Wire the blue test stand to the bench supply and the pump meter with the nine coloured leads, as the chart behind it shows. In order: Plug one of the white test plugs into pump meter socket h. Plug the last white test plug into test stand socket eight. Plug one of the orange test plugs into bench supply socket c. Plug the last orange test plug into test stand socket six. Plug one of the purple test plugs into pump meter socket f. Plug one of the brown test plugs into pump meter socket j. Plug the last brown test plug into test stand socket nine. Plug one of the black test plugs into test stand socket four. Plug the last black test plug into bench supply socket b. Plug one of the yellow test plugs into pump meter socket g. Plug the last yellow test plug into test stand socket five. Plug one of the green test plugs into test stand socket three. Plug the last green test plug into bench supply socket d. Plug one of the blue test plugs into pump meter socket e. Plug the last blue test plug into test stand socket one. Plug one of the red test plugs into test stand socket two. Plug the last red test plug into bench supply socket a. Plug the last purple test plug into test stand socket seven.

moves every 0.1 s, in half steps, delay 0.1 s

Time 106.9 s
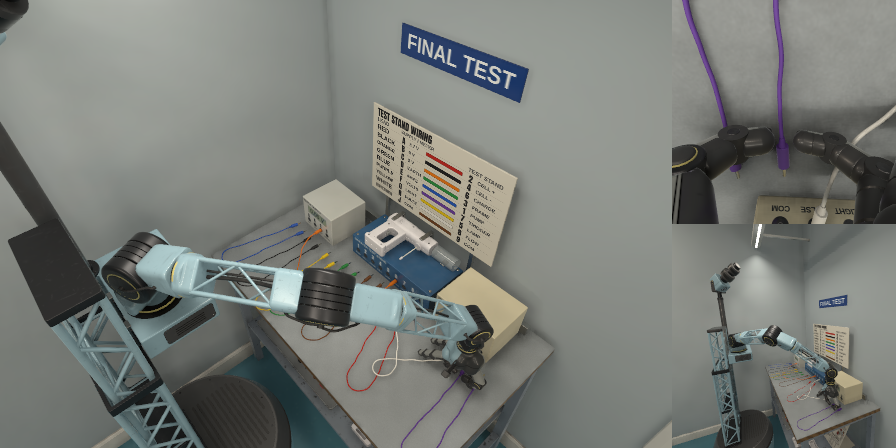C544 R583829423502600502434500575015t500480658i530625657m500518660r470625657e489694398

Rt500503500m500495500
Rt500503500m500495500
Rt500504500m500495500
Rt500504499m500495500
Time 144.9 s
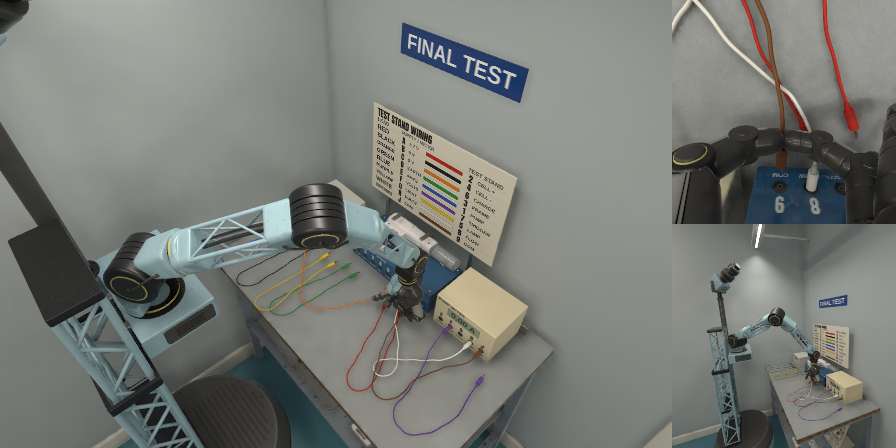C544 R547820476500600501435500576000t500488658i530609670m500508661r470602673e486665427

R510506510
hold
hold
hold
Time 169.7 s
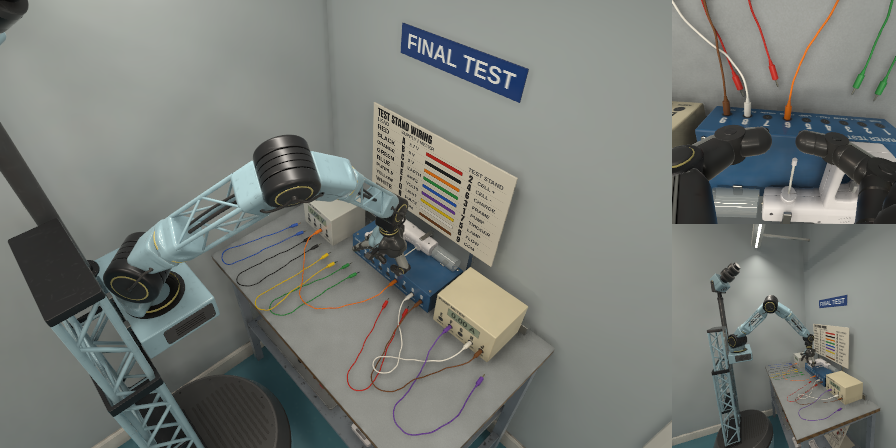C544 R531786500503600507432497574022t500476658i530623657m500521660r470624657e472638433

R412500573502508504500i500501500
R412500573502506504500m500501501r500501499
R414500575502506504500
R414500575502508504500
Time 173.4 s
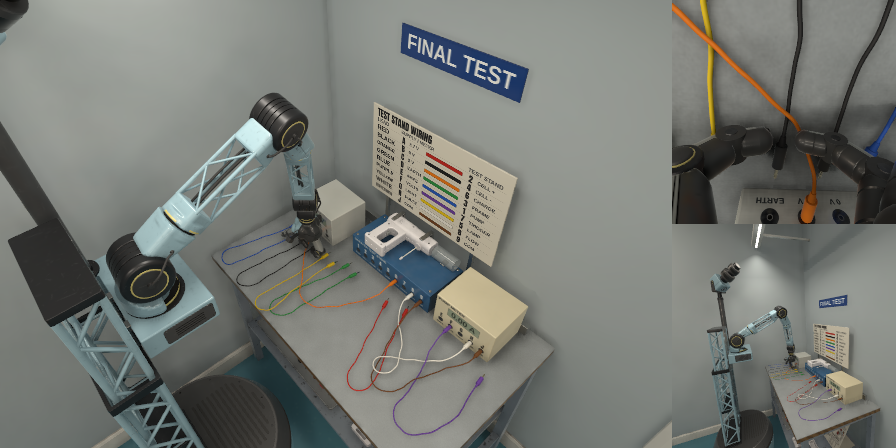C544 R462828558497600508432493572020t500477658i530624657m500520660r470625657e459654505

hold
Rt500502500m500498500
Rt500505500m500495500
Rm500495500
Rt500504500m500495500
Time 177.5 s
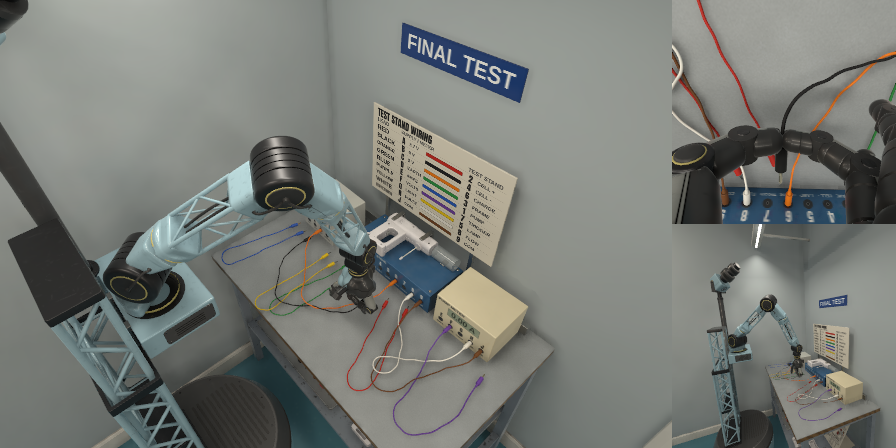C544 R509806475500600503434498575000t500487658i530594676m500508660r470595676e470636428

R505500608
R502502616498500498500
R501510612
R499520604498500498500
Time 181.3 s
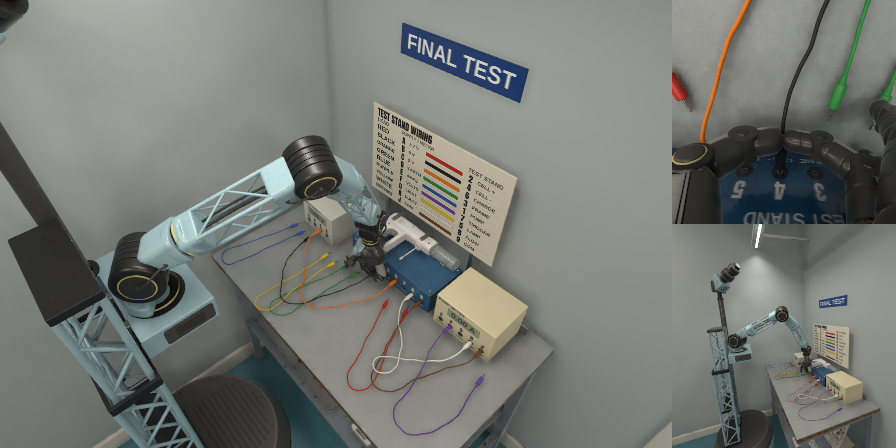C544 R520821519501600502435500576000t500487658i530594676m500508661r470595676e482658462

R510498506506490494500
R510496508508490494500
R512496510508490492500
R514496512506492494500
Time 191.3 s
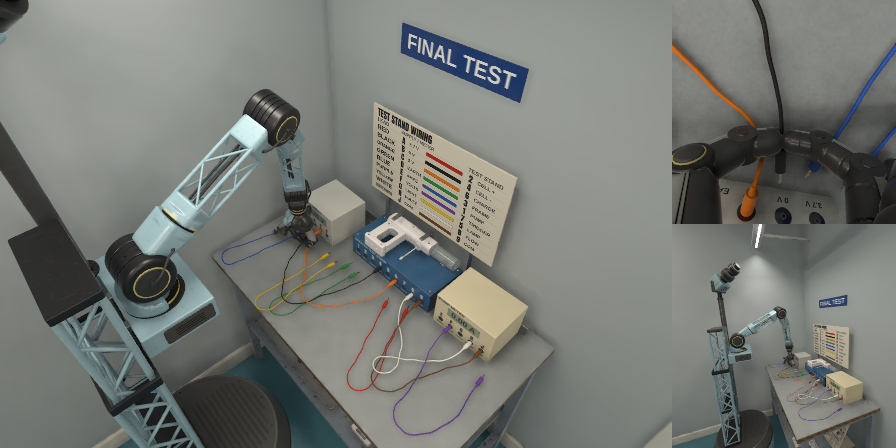C544 R455828568499600506421496561000t500487658i530617663m500507660r470617663e454655513

R500478500i500492505r500492505
R498456500i500492505r500492505
R494432502498504500500i500492505r500492505
R484432506496516500500i500492505r500492505e479452481
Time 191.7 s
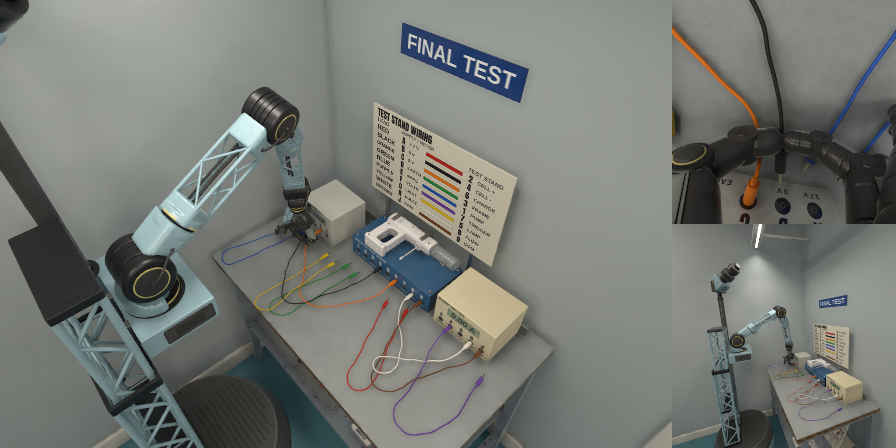C544 R454824568499600506421496561000t500487658i530607670m500507660r470607670e453652511

R472452509494528498500i500492504r500492504e464462505
R466488513494530498500e461486529
R474518513494524498500
R494534514496516500500i500497501r500497501
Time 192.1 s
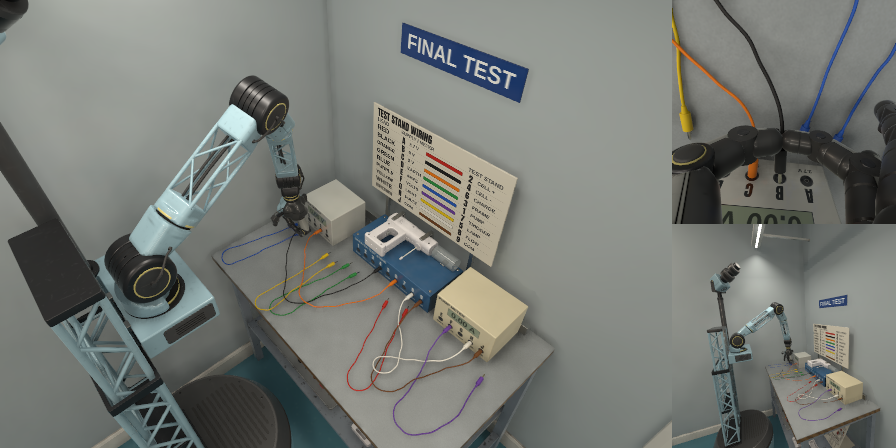C544 R450814570501600503432499573000t500487658i530598675m500507660r470598675e447644511

R519540521498508500500
R531534525
R527524521
R516512511
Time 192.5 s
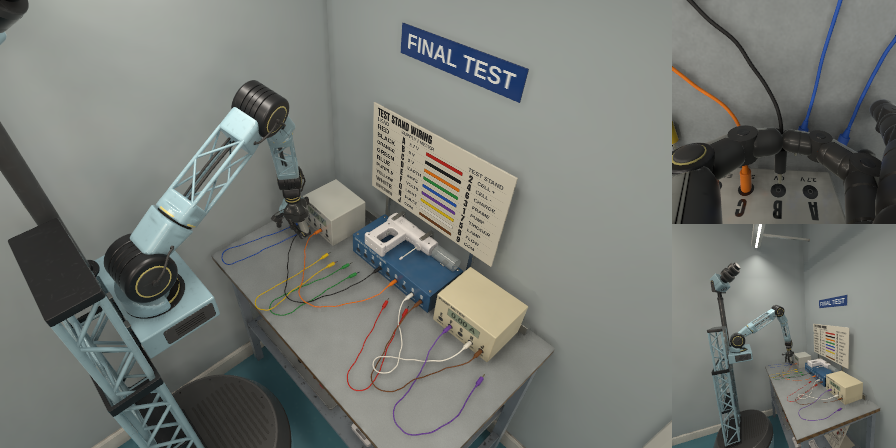C544 R452821574501600500437501578000t500487658i530595676m500507660r470595676e447652516

hold
hold
hold
R502498500t500507496m500489493
R504500502t500506497m500490494
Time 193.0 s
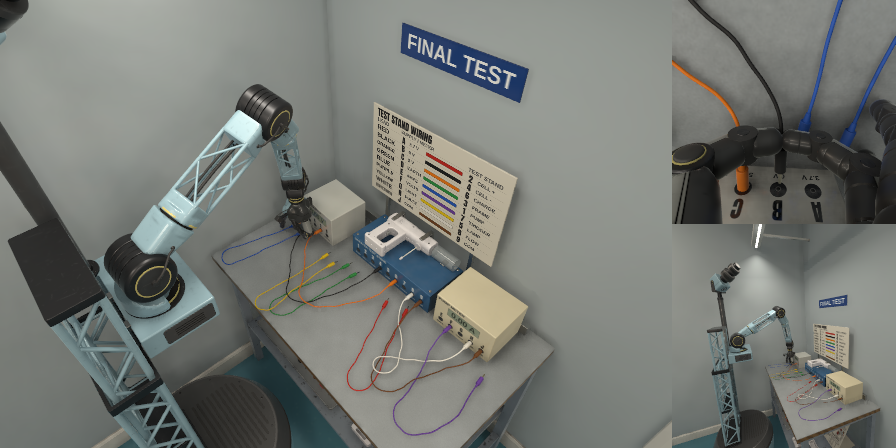C544 R454823576501600501437500578000t500487658i530595676m500507660r470595676e449654517

R506500504502500500500
R508500506m500491495
R508500506t500505497
R508504506
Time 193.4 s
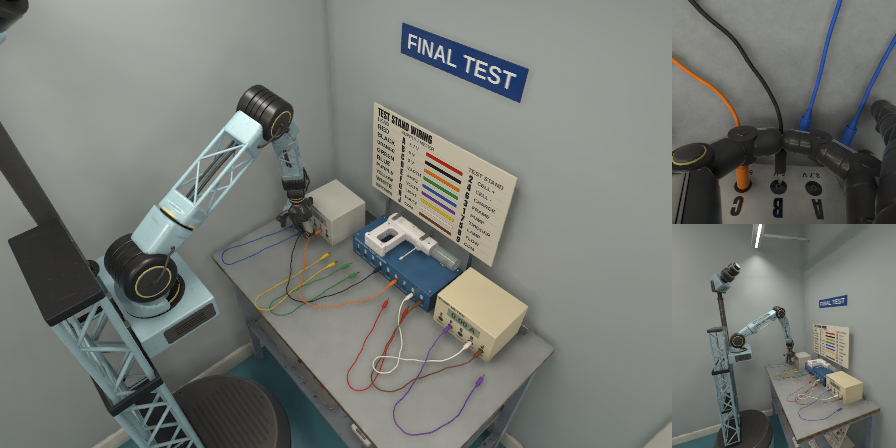C544 R455823576501600501437500578000t500487658i530595676m500507660r470595676e449654517

R508506506
R508506506
R506504506
R506502506
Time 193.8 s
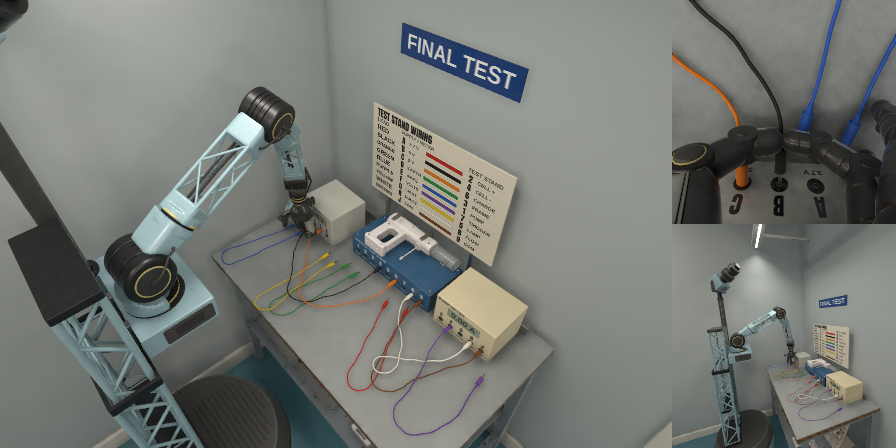C544 R456824577501600501437500578000t500487658i530595676m500507660r470595676e450656517

R506500506
R506494504
R506490506m500492495
R506488506
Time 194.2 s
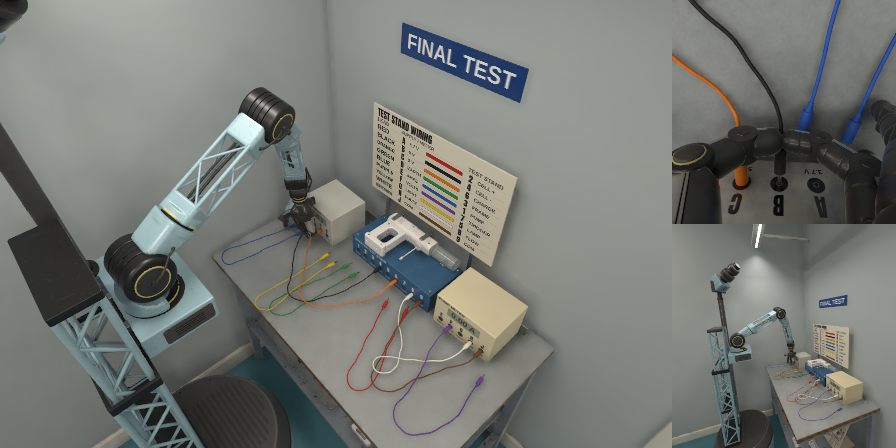C544 R457824578502600501438500578000t500487658i530595676m500507660r470595676e450656517

R506488506
R506488506
hold
hold
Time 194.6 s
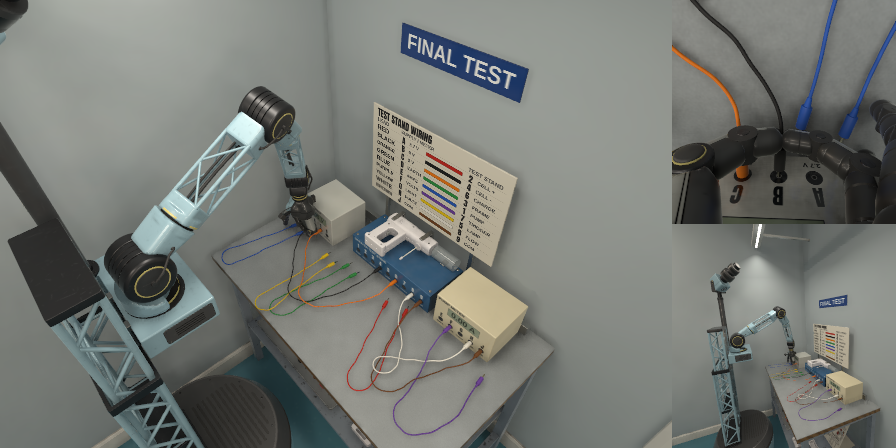C544 R457822578502600501437500578000t500487658i530595676m500507660r470595676e450655516

hold
R502496502
hold
R504496502502498498500
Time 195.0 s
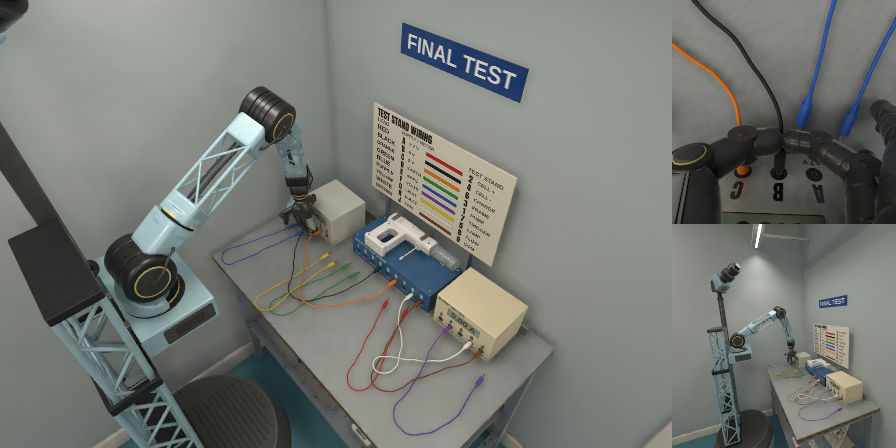C544 R457821579501600501437500578000t500487658i530595676m500507660r470595676e451655516

R506496504504496496500
R508496506504492496500
R510496508504490494500
R512498508506490494500
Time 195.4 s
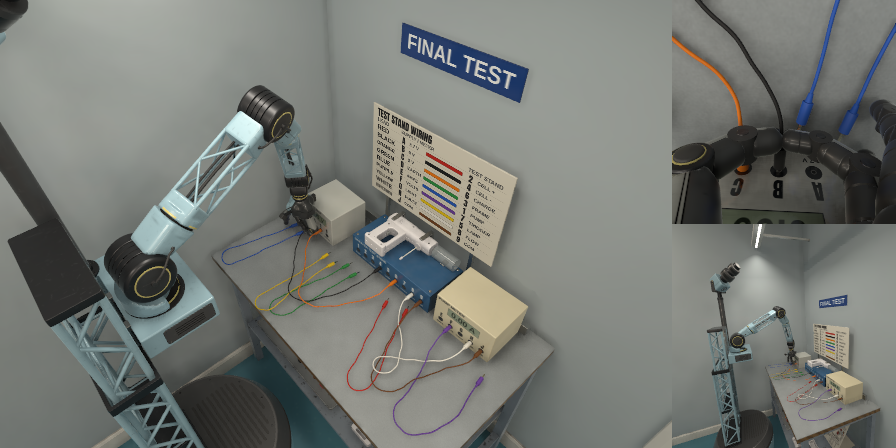C544 R458821579503600503435500576000t500487658i530595676m500507660r470595676e450654516

R512496510506490494500
R512498508504492496500
R512498510
R514498510
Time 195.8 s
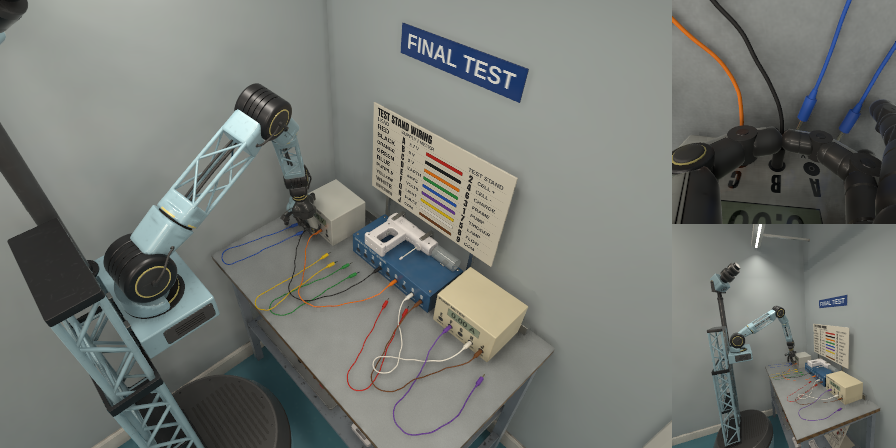C544 R459821580506600506430500572000t500486658i530595676m500507660r470595676e448653517

R502500500500500500500
hold
R500500500
hold
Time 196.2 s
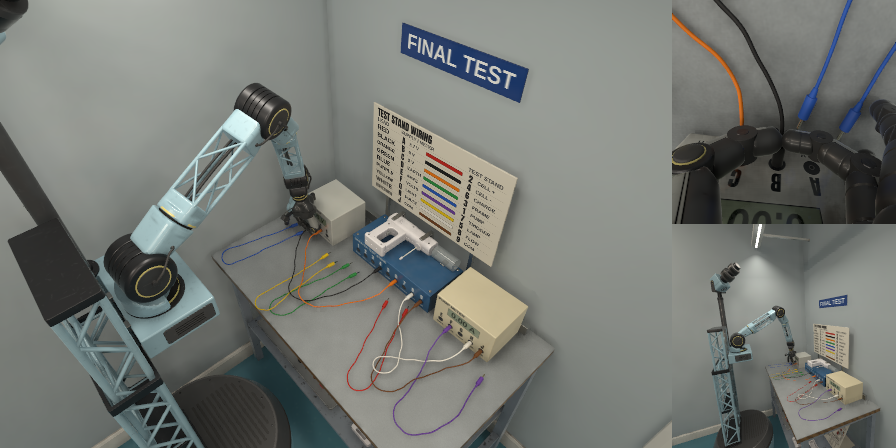C544 R459821580506600506430500572000t500486659i530595676m500508660r470595676e448653517

hold
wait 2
R502498500502498500500t500504497i500503499m500494496r500503499
Rt500498498i500514492m500502498r500514493
Rt500492500i500521487m500510500r500522487
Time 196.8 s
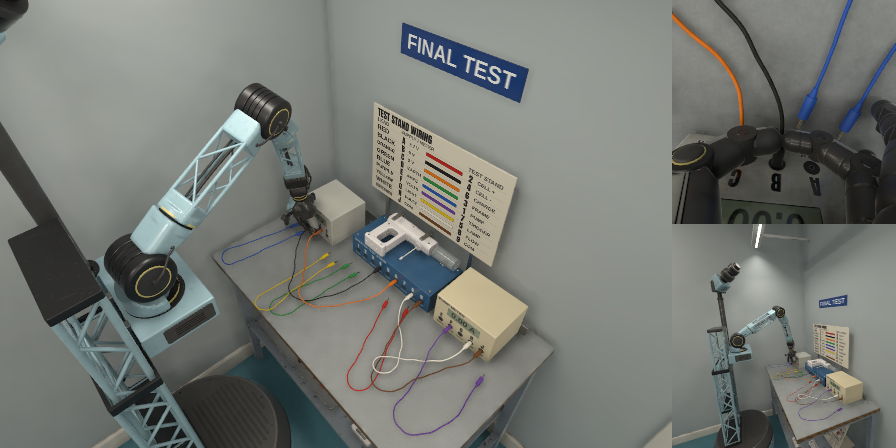C544 R459821580506600506430500571000t500486659i530597675m500508660r470597675e448653517

Rt500491501i500525483m500512501r500520487
R500500500t500491501m500511501r500516489
Rt500493500m500505500r500510492
Rt500495500m500502500
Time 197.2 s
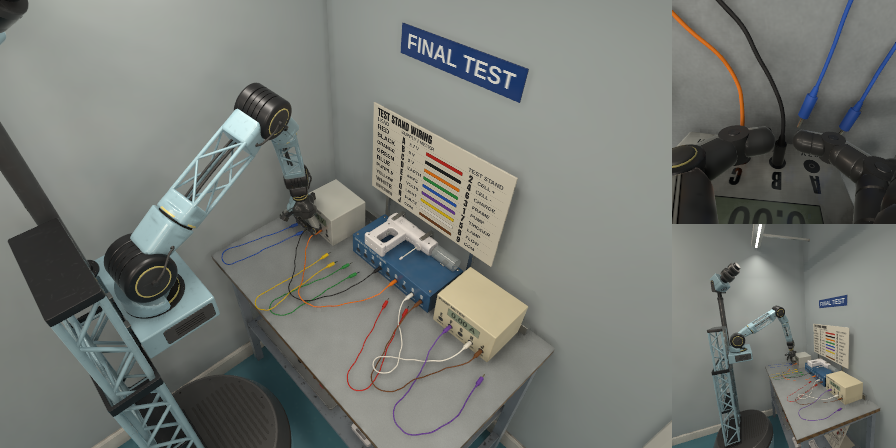C544 R460821580506600507430500571018t500478658i530623658m500520660r470620660e448652516

Rt500496500
hold
Rt500498500
R498494498t500499501
R496482496t500500501
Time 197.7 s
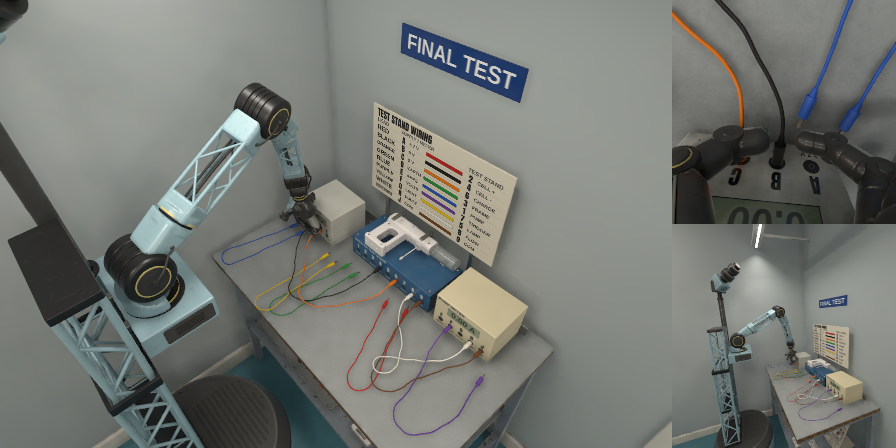C544 R459821580506600507430500571022t500475657i530624657m500520660r470624657e448652516

R494480496t500501501
Rt500503500
R498498498
hold
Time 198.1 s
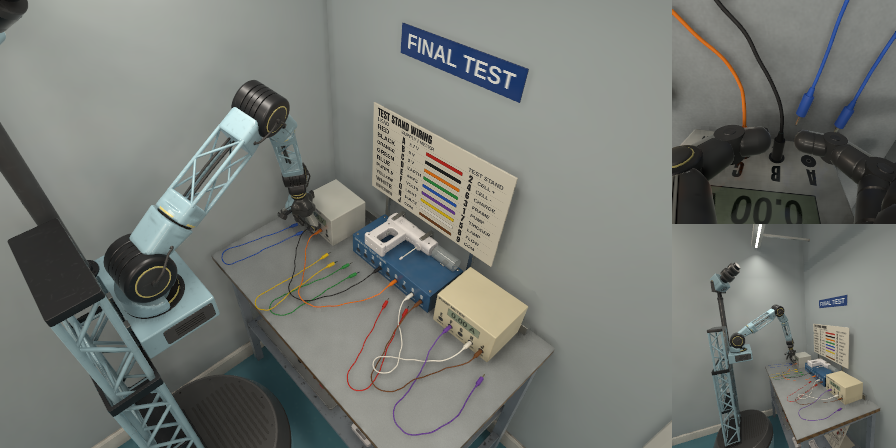C544 R459818579506600507430499571021t500476658i530624657m500520660r470624657e447650515

hold
hold
R502486500
R502466496502498500500
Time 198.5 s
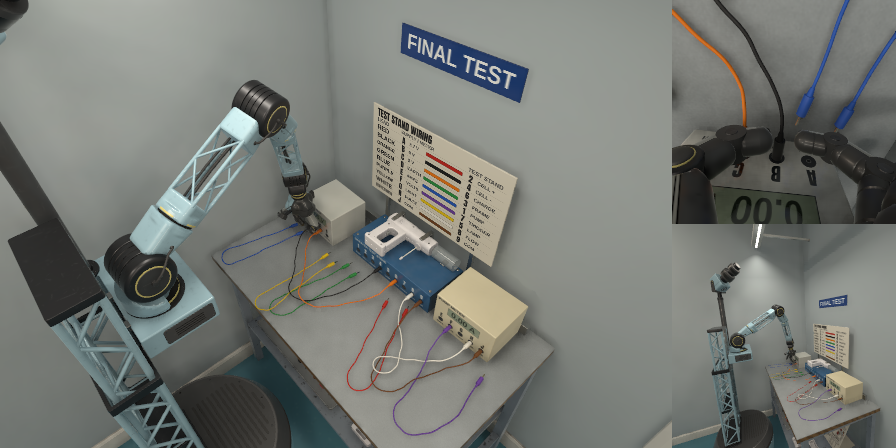C544 R459818579506600507430499571020t500477658i530624657m500520660r470624657e447650515

R507444484
R515434468500502500500
R526444443498504502500
R537462419496504502500
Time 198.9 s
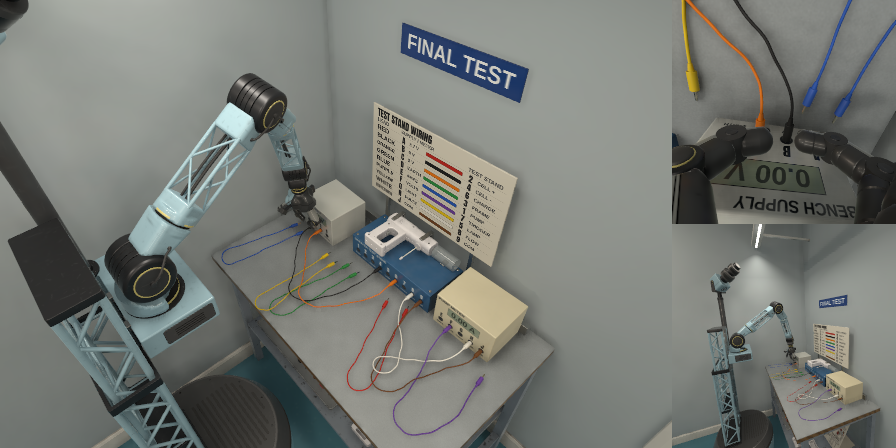C544 R461806575506600508430499571020t500477658i530624657m500520660r470624657e447642508

R545482403496504504500
R545494399496504504500
R545504399
R545506401496504502500
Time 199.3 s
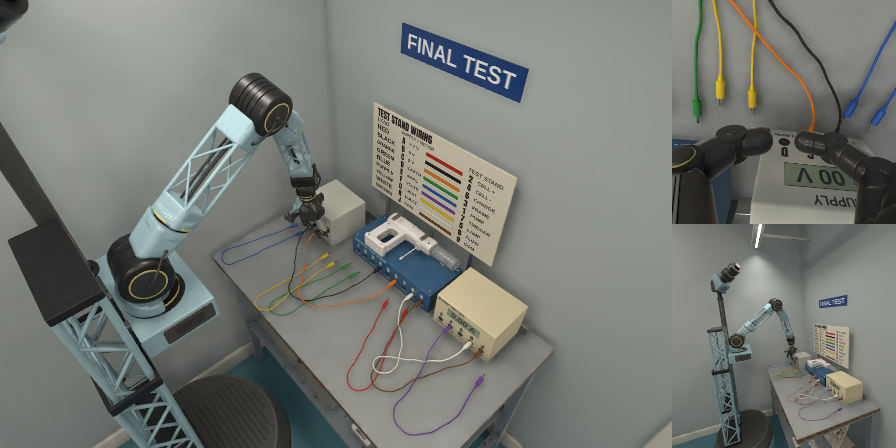C544 R470803555504600505431499573020t500477658i530624657m500520660r470624657e452635495

R541508409496504502500
R534510425496504502500
R524510447
R515506468
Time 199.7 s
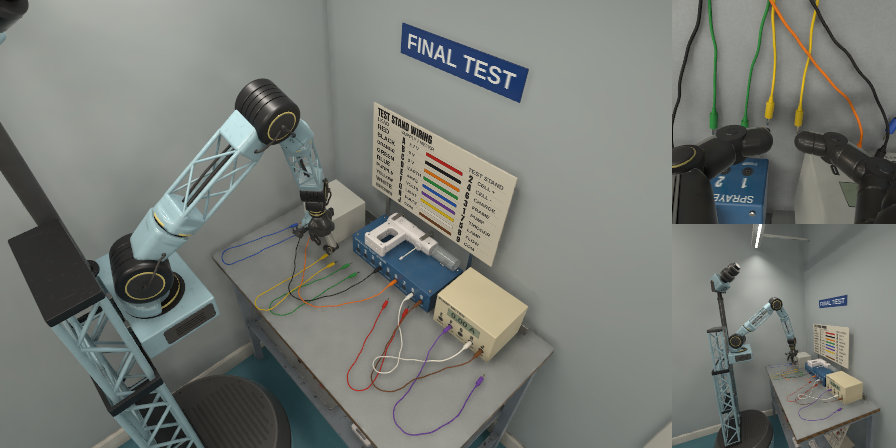C544 R478805538503600503433500574020t500477658i530624657m500520660r470624657e457634484

R507502484
hold
hold
hold
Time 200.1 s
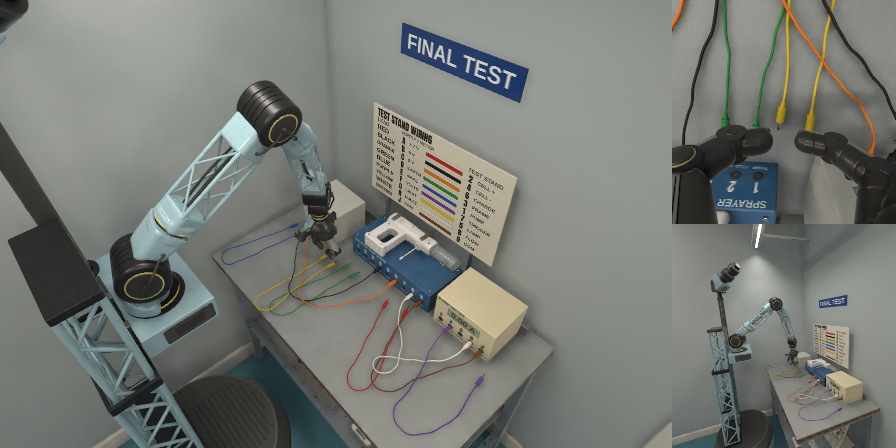C544 R479805535503600503433500574020t500477658i530624657m500520660r470624657e459634481

R498516500
R498534498500502502500
R496558498
R498574498
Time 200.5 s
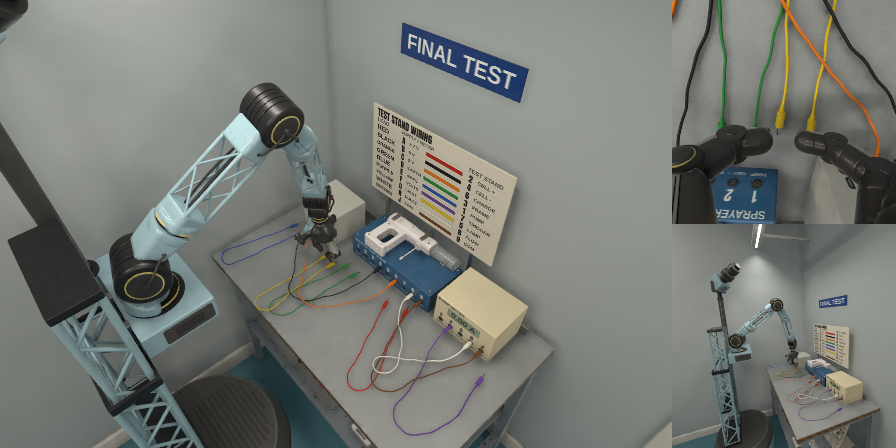C544 R479810535502600503434500575020t500477658i530624657m500520660r470624657e460636483

R498580498
R498572500
R498552498
R500532498
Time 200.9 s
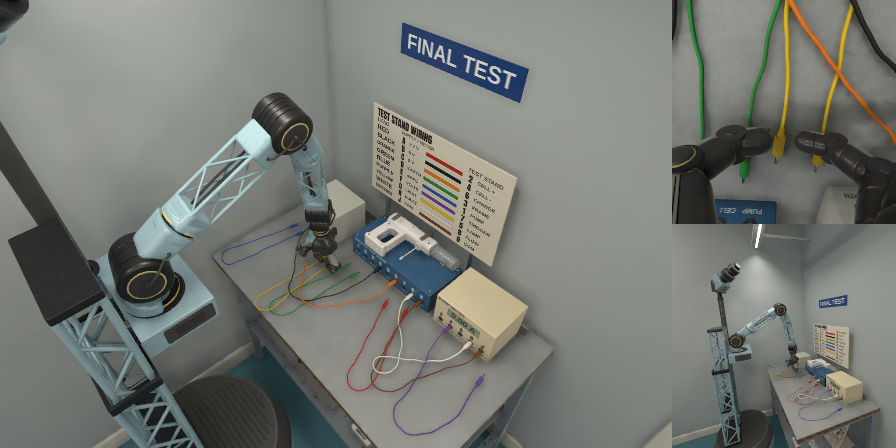C544 R478826534502600502434499575020t500477658i530624657m500520660r470624657e463647492

R500514500
hold
hold
hold
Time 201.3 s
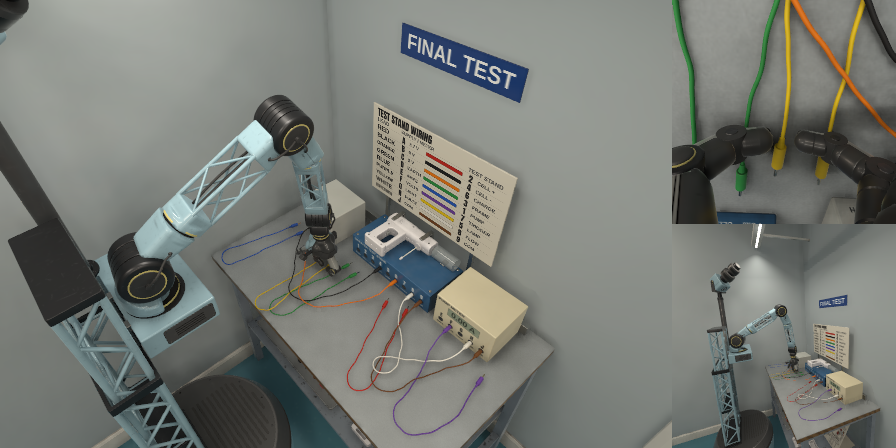C544 R478828534502600503434499575020t500477658i530624657m500520660r470624657e464650495

Rt500503500m500496500
Rt500504500m500495500
Rt500504500m500495500
Rt500504500m500495500
Rt500504500m500495500
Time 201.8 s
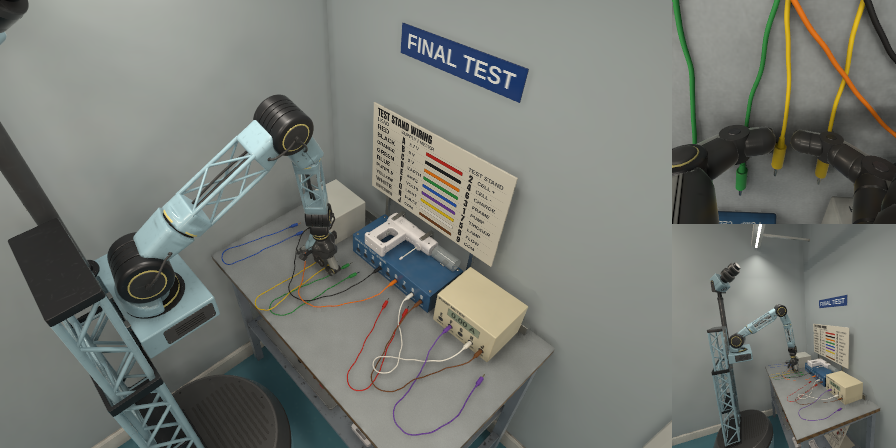C544 R478828534502600503434499575013t500480658i530624657m500516660r470624657e463650496

Rt500504500m500495500
Rt500504500m500495500
Rt500504500m500495500
Rt500505500m500495500
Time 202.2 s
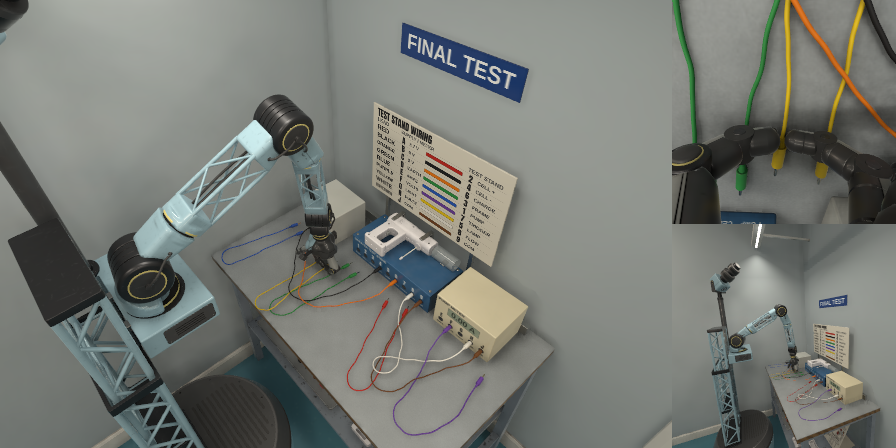C544 R478828534502600503434499575003t500484658i530624657m500510660r470624657e463650496

Rt500505499m500495500
Rt500501499m500498499
Rt500504497i500498502m500493496r500498502
Rt500507495i500493506m500488492r500493506
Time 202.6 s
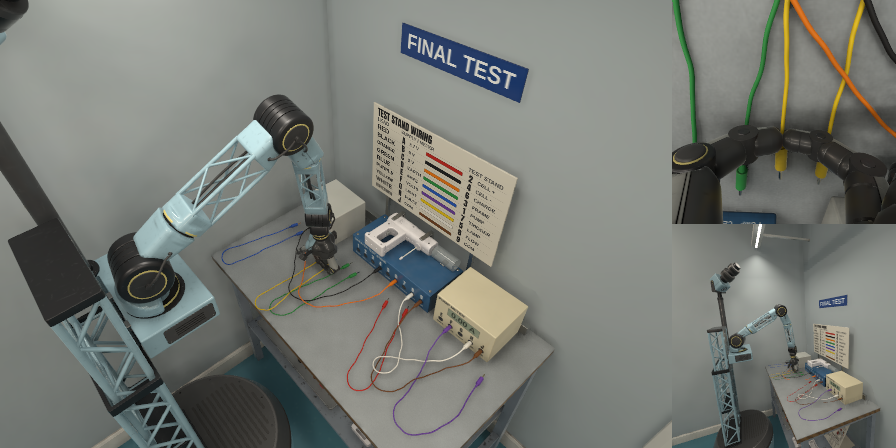C544 R478828534502600503434499575000t500487659i530624657m500508661r470624657e463650496

Rt500509494m500486491
Rt500509495i500492506r500492506
Ri500492506r500492506
Ri500492506r500492506
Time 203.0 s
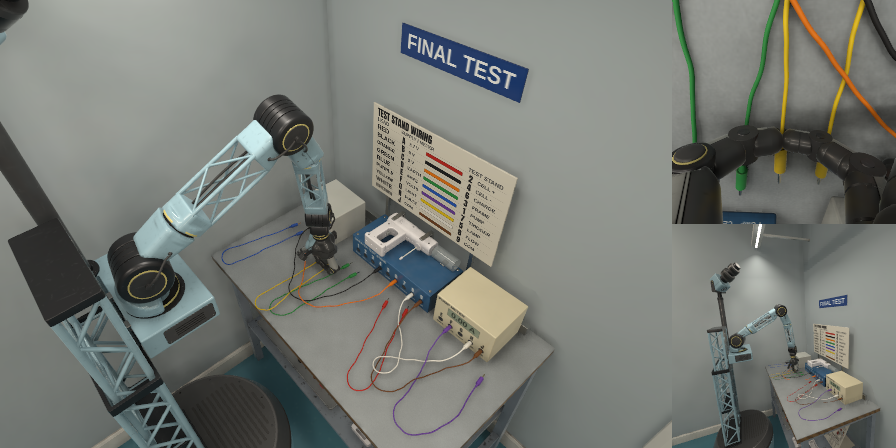C544 R478828534502600503434499575000t500487658i530617663m500507661r470617663e463650496

R500496500i500492505r500492505
R502480500i500492505r500492505
R502460496i500492505r500492505
R504430490i500492505r500492505
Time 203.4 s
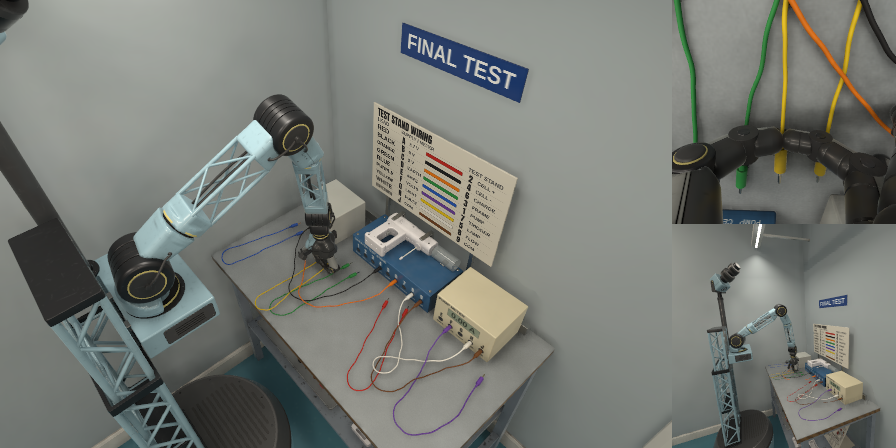C544 R478827534502600503434499575000t500487658i530609669m500507661r470607670e463649494

R505412476i500492505r500494503
R512414450i500492504e495436410
R520436423
R527462403r500497501
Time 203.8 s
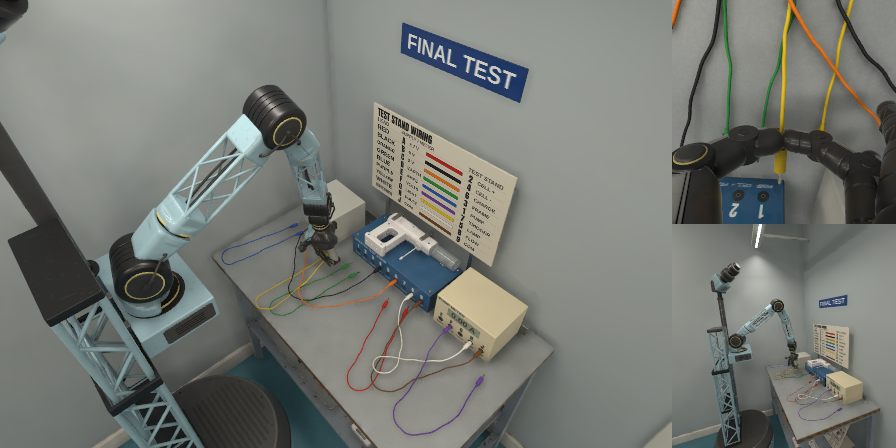C544 R479811529503600503434500575000t500488658i530600674m500507661r470599674e461637482

R529482393i500497501r500496502
R531494389
R532500387
R532502387
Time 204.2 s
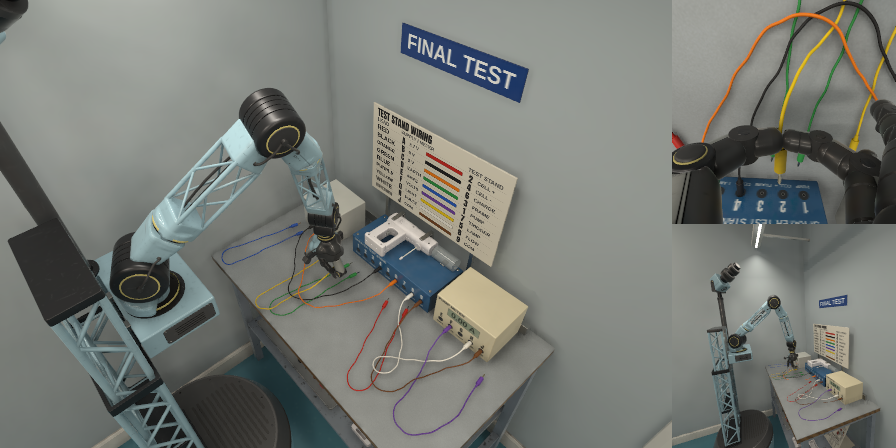C544 R486806508503600503434500575000t500488658i530595676m500507661r470596676e462631464

R535500391
R537500391
R541500391
R543500393498500500500
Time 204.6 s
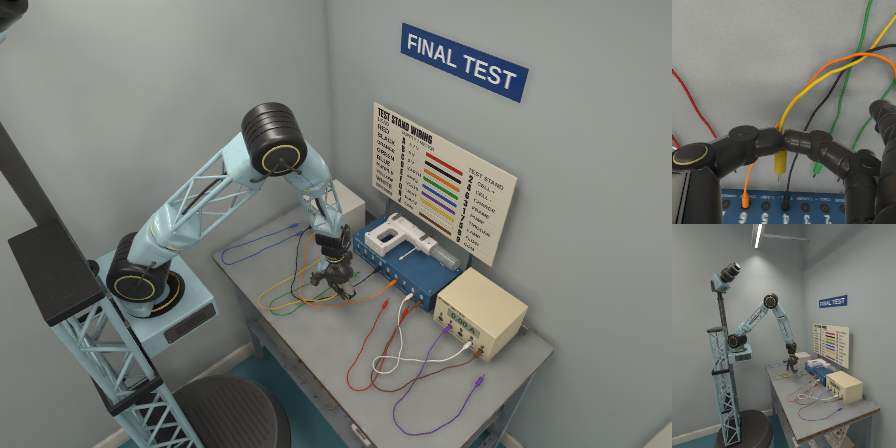C544 R493806486502600503434499575000t500488658i530594676m500507661r470595676e465630447

R545500395
R543500395
R545500393
R547500392
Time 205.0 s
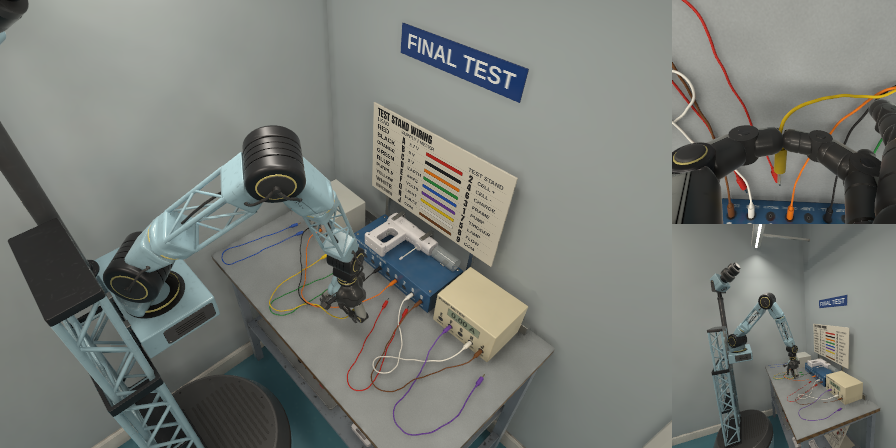C544 R502806464502600502434500575000t500488658i530594676m500507661r470595676e466632427

R545500393
R545500395
R545500395
R545500395
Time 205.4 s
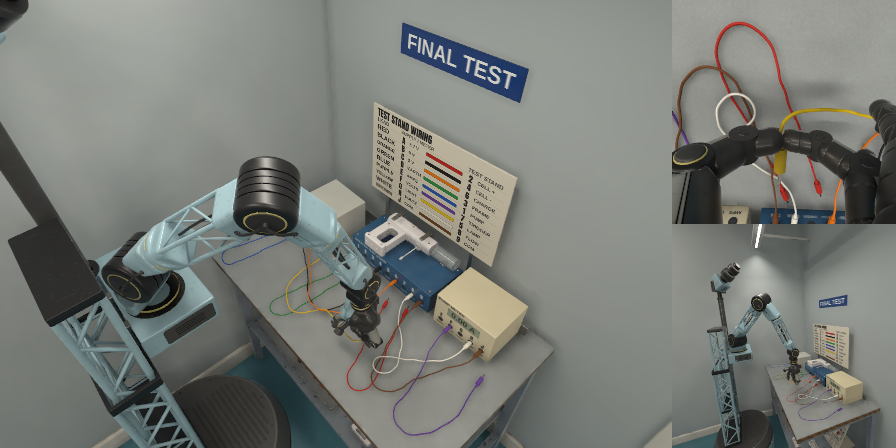C544 R511806441502600502434500575000t500488658i530594676m500507661r470595676e465635407

R547500394
R549500396e483532416
R555500406
R566502430
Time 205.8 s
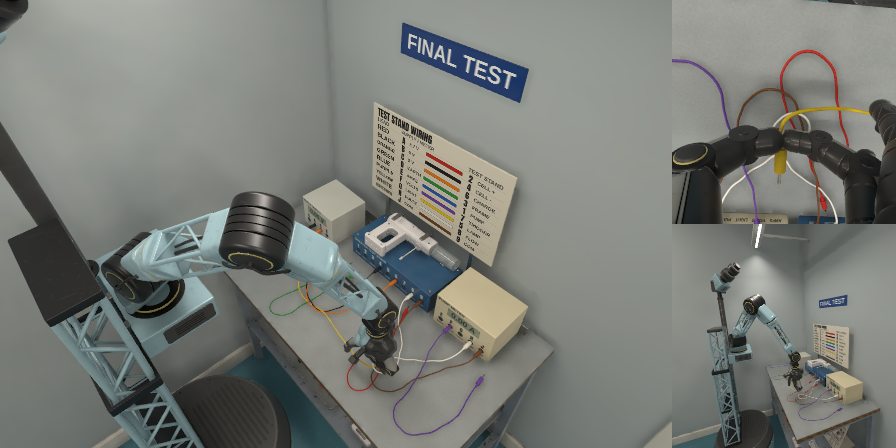C544 R521806420502600502434500575000t500488658i530594676m500507661r470595676e462641390

R577500464498500500500
R588500507
R593500541
R592500565
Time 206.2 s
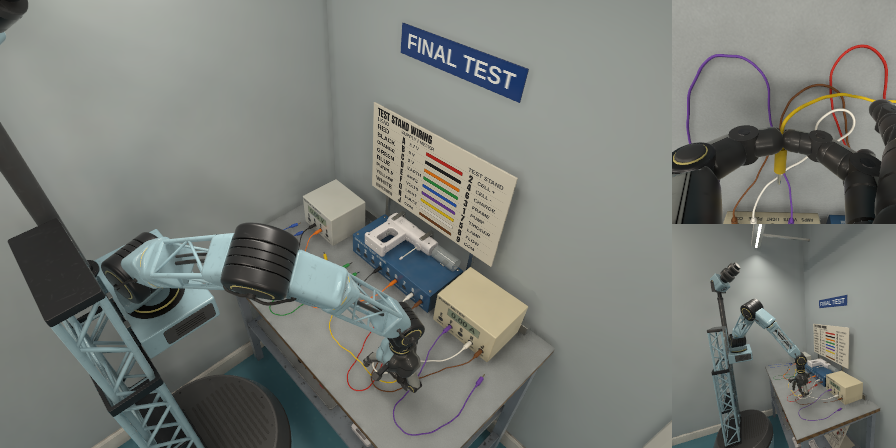C544 R536806411501600502434499575000t500488658i530594676m500507661r470595676e464649383

R588500575
R587500579
R584504577
R580512574e548556551
